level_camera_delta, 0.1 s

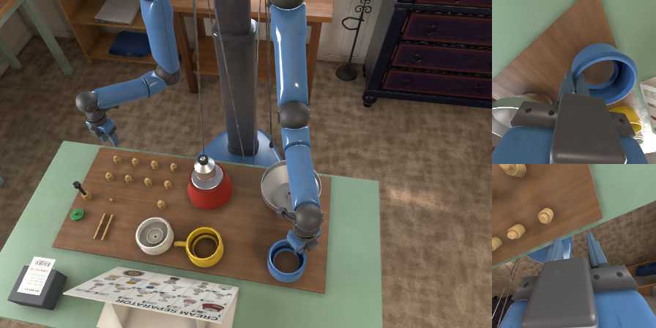R -591 1127 863, 0 100 0, -91 0 42, 47. L 133 1098 397, 0 100 0, -82 0 -58, 10. Base. Camera 1197, -3 84 55, 100 4 0

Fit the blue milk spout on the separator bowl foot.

R500500500 L500492500500500500490 B500500500
